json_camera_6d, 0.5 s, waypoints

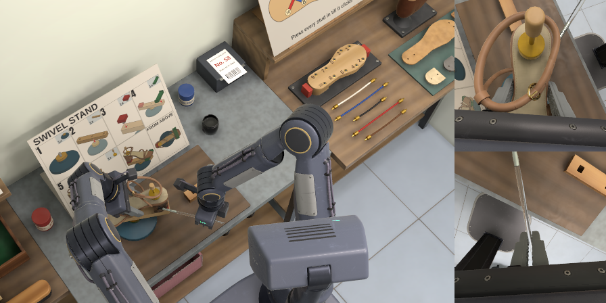R -46 184 1772, -3 48 88, 33 -82 46, 5. L -249 144 1806, 45 33 83, 21 86 -46, 51. Base. Camera 2590, 4 -48 -88
{"right": {"position": [-0.046, 0.184, 1.772], "rotation": [-0.943, -0.304, 0.135, 0.332, -0.822, 0.464], "gripper": 0.005}, "left": {"position": [-0.249, 0.144, 1.806], "rotation": [0.866, -0.382, -0.323, 0.210, 0.863, -0.459], "gripper": 0.051}, "base": [0.000, 0.000, 0.000]}

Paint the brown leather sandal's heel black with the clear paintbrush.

{"right": {"position": [-0.025, 0.136, 1.800], "rotation": [-0.999, -0.034, -0.017, 0.022, -0.879, 0.477], "gripper": 0.000}, "left": {"position": [-0.249, 0.144, 1.806], "rotation": [0.867, -0.375, -0.329, 0.198, 0.864, -0.464], "gripper": 0.033}, "base": [0.000, 0.000, 0.000]}
